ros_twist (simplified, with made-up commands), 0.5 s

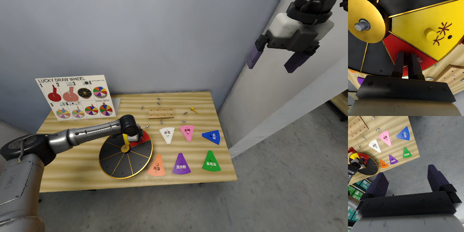R 582 -201 546, 0 0 -100, 0 -100 0, 94. L 467 285 67, 0 0 -100, 97 24 0, 15. Base. Head 11 56. Camera 230 13 737, 55 10 -83, 18 -98 0

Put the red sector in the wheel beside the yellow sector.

right_twist: {linear: {x: 0.000, y: 0.000, z: 0.000}, angular: {x: 0.00, y: 0.00, z: 0.00}}
right_gripper: {position: 0.094}
left_twist: {linear: {x: 0.002, y: -0.001, z: -0.001}, angular: {x: 0.00, y: 0.01, z: 0.00}}
left_gripper: {position: 0.034}
cmd_vel: {linear: {x: 0.000, y: 0.000}, angular: {z: 0.000}}
head: {pan: 0.00, tilt: 0.00}
